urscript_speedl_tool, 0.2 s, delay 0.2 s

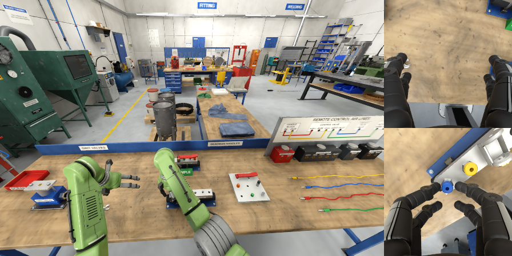R -111 637 373, 0 100 0, 82 0 -58, 22, tips 18 -19 147, 18 19 147, -18 18 147, -18 -18 147. L -338 576 375, 7 92 38, 98 -15 17, 126, tips 18 74 147, 18 -74 147, -18 -74 147, -18 74 147. Base. Camera 734, 0 54 84, 100 0 0

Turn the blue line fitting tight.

speedl(in_tool([-0.001, 0.000, -0.002, 0.00, 0.00, -0.14]), a=5) # right
rq_move(211) # right
set_thumb([0.000, 0.000, 0.000]) # right
set_index([0.000, 0.000, 0.000]) # right
set_middle([0.000, 0.000, 0.000]) # right
set_ring([0.000, 0.000, 0.000]) # right
speedl(in_tool([0.000, 0.000, 0.000, 0.00, 0.00, 0.00]), a=5) # left
rq_move(0) # left
set_thumb([0.000, 0.000, 0.000]) # left
set_index([0.000, 0.000, 0.000]) # left
set_middle([0.000, 0.000, 0.000]) # left
set_ring([0.000, 0.000, 0.000]) # left
set_base([0.000, 0.000, 0.00])
